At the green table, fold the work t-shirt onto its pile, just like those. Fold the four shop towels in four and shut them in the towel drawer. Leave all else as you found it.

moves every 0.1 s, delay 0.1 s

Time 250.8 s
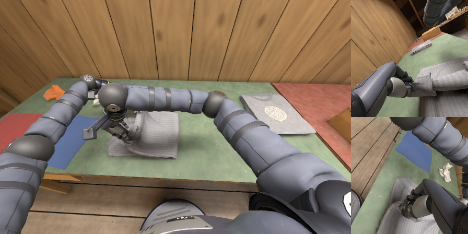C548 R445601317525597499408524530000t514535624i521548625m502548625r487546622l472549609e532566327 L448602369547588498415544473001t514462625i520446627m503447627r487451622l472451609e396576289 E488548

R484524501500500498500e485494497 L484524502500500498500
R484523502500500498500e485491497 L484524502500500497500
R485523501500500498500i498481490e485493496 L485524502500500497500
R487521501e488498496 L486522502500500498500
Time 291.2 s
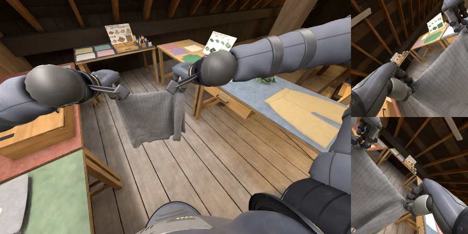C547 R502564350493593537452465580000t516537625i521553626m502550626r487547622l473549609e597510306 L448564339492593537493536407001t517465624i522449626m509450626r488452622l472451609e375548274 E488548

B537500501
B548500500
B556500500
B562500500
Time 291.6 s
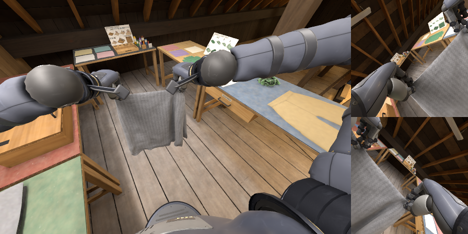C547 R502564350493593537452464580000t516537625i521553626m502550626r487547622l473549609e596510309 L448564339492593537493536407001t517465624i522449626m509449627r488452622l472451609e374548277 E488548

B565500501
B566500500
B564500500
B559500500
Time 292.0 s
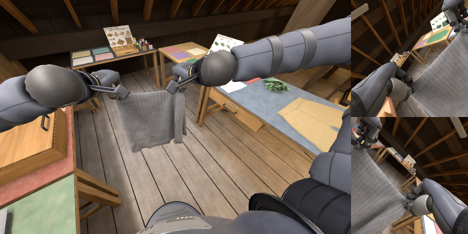C548 R502564350493593537452465580000t516537625i521553626m502550626r487547622l473549609e597510306 L448564339492593537493536407001t517465624i522449626m509450627r488452622l472451609e375548273 E488548

B552500501
B544500500
R501498496 B533500500
B521500500
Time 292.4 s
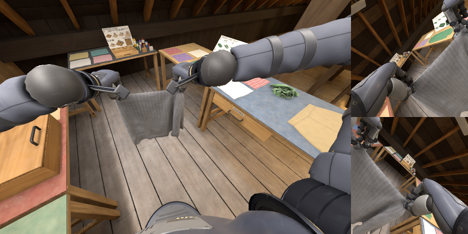C548 R502564350493593536451465580000t516537625i521553626m502550626r487547622l473549609e597510306 L448564339492593536493536407001t517465624i522449626m509450626r488452622l472451609e375548274 E488548

B509500501
B502500503
B501500508
B503500514
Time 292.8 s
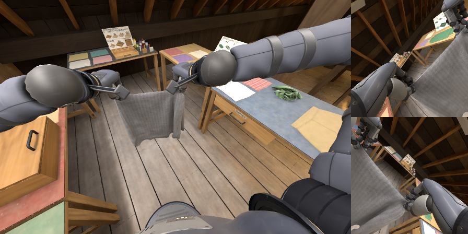C548 R502564350493593536452465580000t516537625i521553626m502550626r487547622l473549609e596510306 L448564339492593537493536407001t517465624i522449626m509450626r488452622l472451609e375548273 E488548

B505500520
R498501503 B506500526
L498501501 B507500532
B508500537
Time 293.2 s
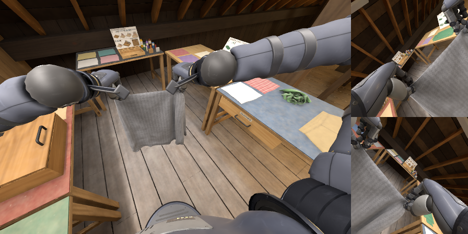C548 R502564350493593537452465580000t516537625i521553626m502550626r487547622l473549609e596510305 L448564339492593537493536407001t517465624i522449626m509449627r488452622l472451609e375548273 E488548

B509500542
B511501548
R499500501 B512501553
B513501557
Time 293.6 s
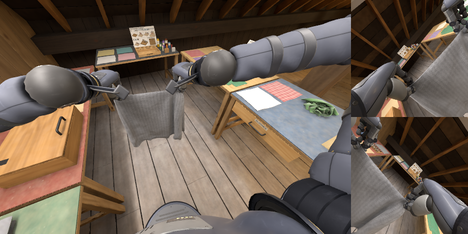C547 R502564350493593537452465580000t516537625i521553626m502550626r487547622l473549609e594510309 L447564339492593537493536407001t516465624i522449626m509449627r488452622l472451609e373549272 E488548

L498500500 B513501560
R500499499500499500500 B515501565
R500499498 B516501569
B516501573
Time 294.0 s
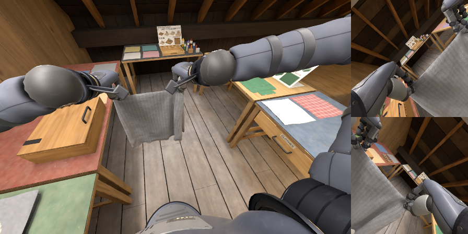C548 R502564350492593536451465580000t516537625i521553626m502550626r487547622l473549609e594510309 L447564339492593537493536407001t516465624i522449626m509449627r488452622l472451609e373549270 E488548

B517501576
R499500500 B518502579
B518502581
B518502583
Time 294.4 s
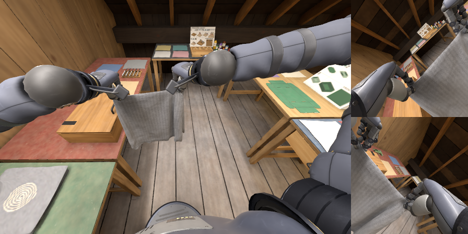C548 R501564350492593536451465580000t516537625i521553626m502550626r487547622l473549609e596510306 L447564339492593537493536407001t516465624i522449626m509449627r488452622l472451609e374548273 E488548

B519502583
B520502585
B520502586
L499500500 B519502587
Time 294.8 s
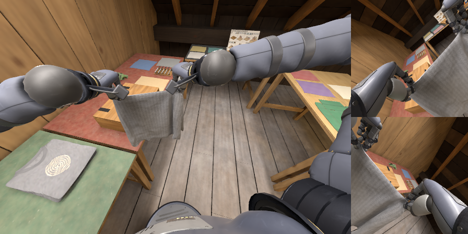C548 R501564350492593536451465580000t517537625i521553626m502550626r487547622l473549609e596510306 L447564339492593537493536407001t515465624i522449626m509449627r488452622l472451609e374549273 E488548

B519502587
B520502587
B520502587
B519502585
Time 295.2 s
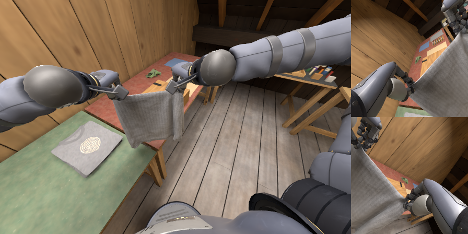C548 R501564350492593536451465580000t517537625i521553626m502550626r487547622l473549609e596510306 L447564339492593537493536407001t515465624i522449626m509449627r488452622l472451609e374549273 E488548

B518502583
B518502582
B518502580
B517502577
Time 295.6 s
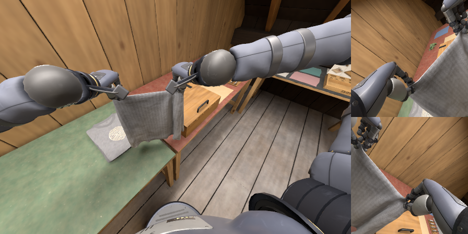C548 R501564350492593536451465580000t517537625i521553626m502550626r487547622l473549609e596510306 L447564339492593537493536407001t514465624i522450626m509449627r488452622l472451609e374549272 E488548

B517502574
B516502571
B515502567
B514502563
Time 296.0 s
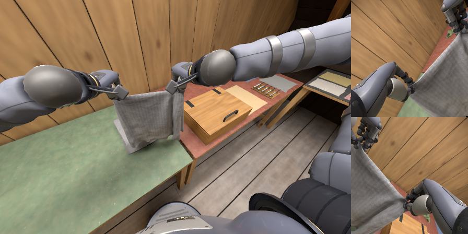C548 R501564350492593536451465580000t517537625i521553627m502550626r487547622l473549609e594510309 L447564339493593537493536407000t514465624i522450626m509449627r488452622l472451609e373549270 E488548

B513502559
R501499499 B512502554
B511502550
L501499499 B510502545
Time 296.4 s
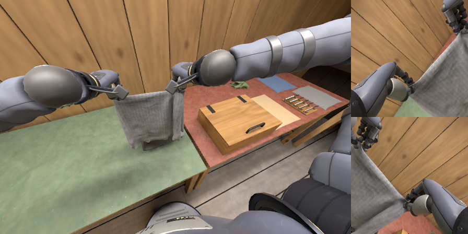C548 R501564350493593536451465580000t517537625i521553627m502550626r487547622l473549609e597510306 L447564339493593537493536407000t514465624i522450626m509449627r488452622l472451609e375549273 E488548

B508502540
B507501534
R502499499 L501499499 B506501530
B505501525
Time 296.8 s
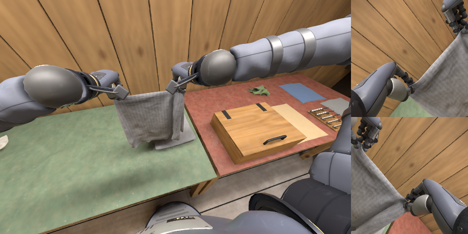C548 R502564350493593536451465580000t517537625i521553627m502550626r487547622l473549609e597510306 L447564339493593537493536407000t514465624i522450626m509449627r488452622l472451609e375548273 E488548

B504501519
R501500500 L500500500 B502501513
R502500500500501500500 L501500500 B501501507
hold
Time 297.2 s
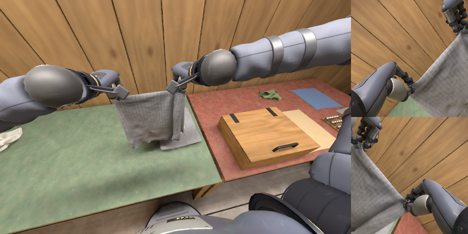C548 R502564350493593536451465580000t517537625i521553627m502550626r487547622l473549609e597510305 L448564339493593537493536407000t513465624i522450626m509449627r488452622l472451609e375548273 E488548

hold
hold
hold
B500500500
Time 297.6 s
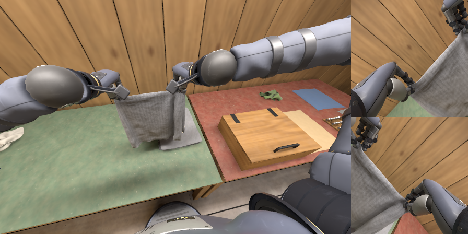C548 R502564351493593536452465580000t517537625i521553627m502550626r487547622l473549609e597510306 L448564339492593537493536407000t513465624i522450626m509449627r488452622l472451609e375549273 E488548

hold
hold
hold
hold
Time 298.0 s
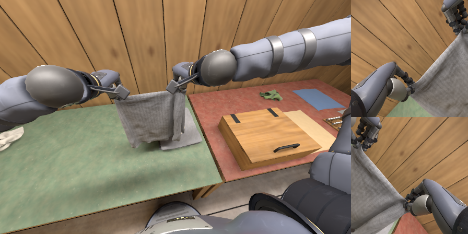C548 R502564350493593536452465580000t517537625i521553627m502550626r487547622l473549609e597510306 L448564339492593537493536407000t513465624i522450626m509449627r488452622l472451609e375549273 E488548

hold
hold
hold
hold
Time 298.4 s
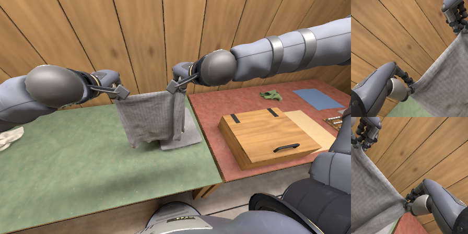C548 R502564350493593536452465580000t517537625i521553627m502550626r487547622l473549609e597510306 L448564339492593537493536407000t513465624i522450626m509449627r488452622l472451609e375549273 E488548

hold
hold
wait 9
R502500505 L502500505
R505500511501500500500 L504500511501500500500
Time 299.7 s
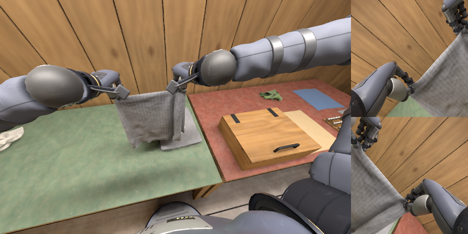C548 R502564350493593536452465580000t517537625i521553627m502550626r487547622l473549609e597510306 L448564339492593537493536407000t513465624i522450626m509449627r488452622l472451609e375549273 E488548

R507500518502500501500 L507500518502500501500
R509500523503500501500 L508500522502500501500
R509500525503500501500 L508500524503500501500
R509500524503500501500 L508500524503500501500
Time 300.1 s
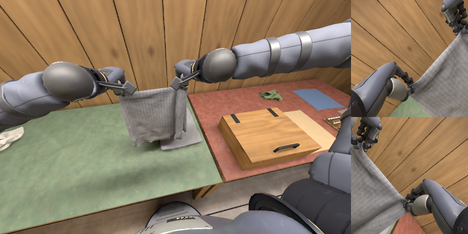C548 R504564357492592539452462579000t517537625i521553627m502550626r487547622l473549609e599513306 L450564346492592538493538408000t513465624i522450626m509449627r488452622l472451609e378549278 E488548

R508499524503500501500e504505500 L507500524503500501500
R508500524503500500500 L506499524503500500500
R507500524504500500500 L506499524504500500500
R508501525503500501500 L506500524504500501500
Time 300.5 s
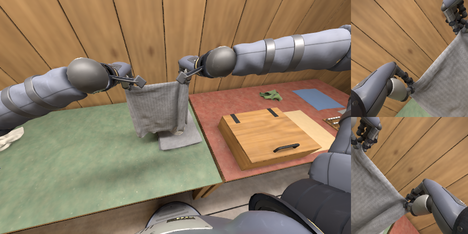C548 R507564368491590542452459577000t517537625i521553627m502550626r487547622l473549609e600516306 L453564356491590542493541409000t513465624i522450626m509449627r488452622l472451609e383550283 E488548

R507500525503500501500 L506501525503500501500
R507500525504500501500 L506500525503500501500e511500510
R506499525504500501500 L506500524504500501500e510499509
R506500525504500501500 L505499524504499501500
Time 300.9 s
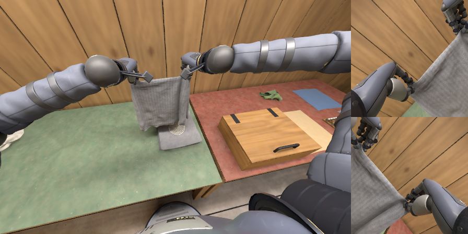C548 R510564378490588546452455575000t517537625i521553627m502550626r487547622l473549609e601519308 L456565367490588546492545411000t513465624i522450626m509449627r488452622l472451609e388551287 E488548

R505500525504500501500e497503504 L504500524504499501500
R505500525504500501500 L504500524504500501500
R504499525504500501500 L503500524504500501500
R503500525504500501500 L503500525504500501500
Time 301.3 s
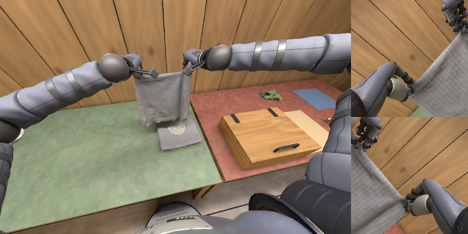C548 R512564389489585551453451573000t517537625i521553627m502550626r487547622l473549609e600521310 L458565377489586550492550414000t513465624i522450626m509449627r488452622l472451609e392552291 E488548

R503500525504500501500 L502500525504500501500
R503500525504500501500 L502500524505500501500
R502500525504500501500 L501500524505499501500e511501507
R502501525504499501500 L501501524504499501500m496513493e510501506
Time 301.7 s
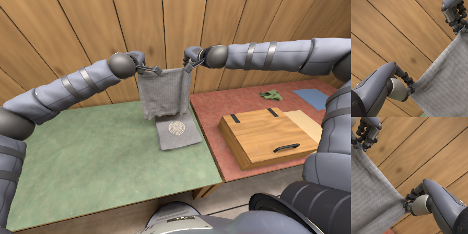C548 R514565401488582556453446570000t517537625i521553627m502550626r487547622l473549609e597525314 L460565389487582556491555417000t513465624i522450626m509449627r488452622l472451609e399553296 E488548

R501501525505499501500 L501501524504500501500e512501507
R501501525505500501500 L501501524505500501500e513505507
R501501525505500501500 L501501524505499501500e514505507
R501502525505499501500 L500503523505499501500e514505507
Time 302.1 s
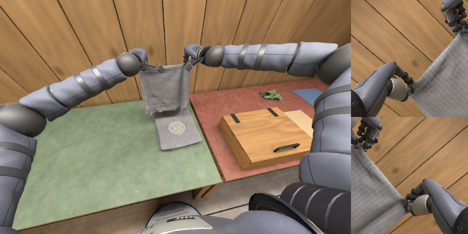C548 R514565410486579560453442566000t517537625i521553627m502550626r487547622l473549609e594528316 L460565398486579559491559420000t513464624i522450626m509449627r488452622l472451609e403554298 E488548

R501503526505499501500 L500503523505499501500e513504506
R500502526505499501500 L500503523505499501500e514504506
R500503525504500501500 L499503524505499501500e515504506
R500503525505500502500 L499503524505500501500e516505506
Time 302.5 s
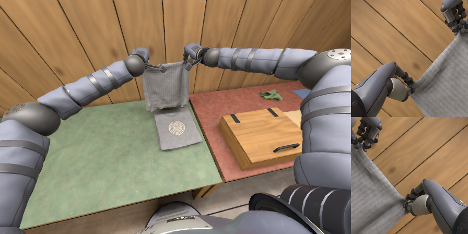C548 R514567421485575565453437562000t517537625i521553627m502550626r487547622l473549609e590533320 L460567408484575564491564423000t513464624i522450626m509449627r488452622l472451609e409556301 E488548

R500505524505499502500 L499505523505500501500e517504507
R501505524505499501500 L499506523505499501500
R500506524505500501500 L499506523505499501500
R499507524505500501500 L499508523504499501500
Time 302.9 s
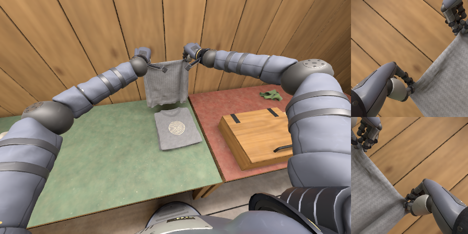C548 R514568433482570570453432557000t517537625i521553627m502550626r487547622l473549609e583542325 L460569420483570569491569428000t513464624i522450626m509449627r488452622l472451609e419558304 E488548

R498512521504500501500 L498512521504499501500
R498515518504500501500 L498515518504500501500
R499519514503500501500 L497519514504500501500
R500522511502500501500 L498522510
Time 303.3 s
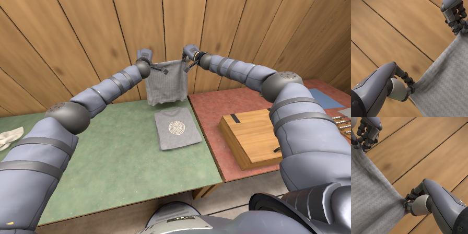C548 R513574442481566573454428553000t517537625i521553627m502550626r487547622l473549609e576554328 L459574429481566573491572432000t513464624i522450626m509448627r488452622l472451609e427561306 E488548

R501523504 L499523504
R502523497 L501523497
R504520490500501500500 L502521490500500500500
R504518485499501499500 L503519484499500500500e486511495
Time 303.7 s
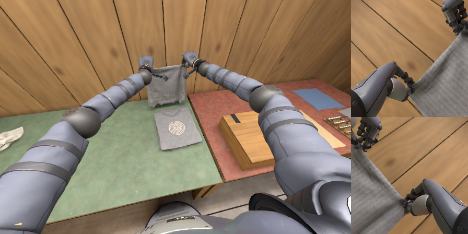C548 R513584443481565574455428552000t517537625i521553627m502550626r487547622l473549609e575564327 L460584429481565573490573432000t513464624i522450626m509448627r488452622l472451609e429567305 E488548

R504516481499500499500 L503516481498500500500e482508494
R505515479498500500500 L504514480498500499500e483509494
R506514479498500500500 L504514479e483511493
R506511478e520502491 L505513478499500500500e484510493
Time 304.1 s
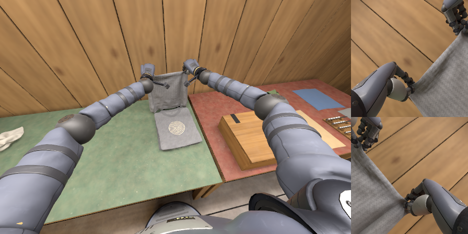C548 R515591437482566572454429554000t517537625i521553627m502550626r487547622l473549609e581568324 L461590423482567572491572431000t513464624i522450626m509448627r488452622l472451609e424570304 E488548

R505510477499500500500e520501491 L505511477498500500500
R505509476498500500500e520501490 L505509477
R506509476498499499500 L505507476499500500500
R507507476 L505507476499500500500
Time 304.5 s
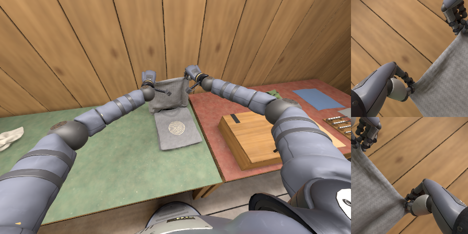C548 R517595427482568571455430555000t517537625i521553627m502550626r487547622l473549609e590569320 L463595414482568571491571430000t513464624i522450626m509448627r488452622l472451609e417574301 E488548

R507508476499500500500 L505508476499500500500
R506508476499500500500 L505508477499500500500
R506509476 L506509477e491506494
R505510477 L505510477499500500500e492506494
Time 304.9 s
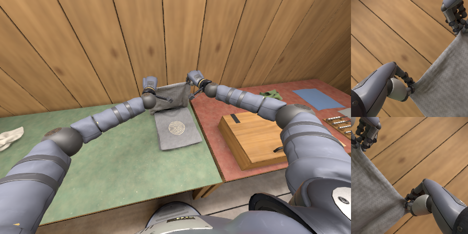C548 R520599417482569570454431556000t517537625i521553627m502550626r487547622l473549609e597571315 L466599403482569570491570429000t513464624i522450626m509448627r488452622l472451609e412578297 E488548

R505512478499500500500 L505511477e493508493
R506512478 L505512478e494510493
R506513478 L505513479e495510493
R506514478 L505514479e496511493
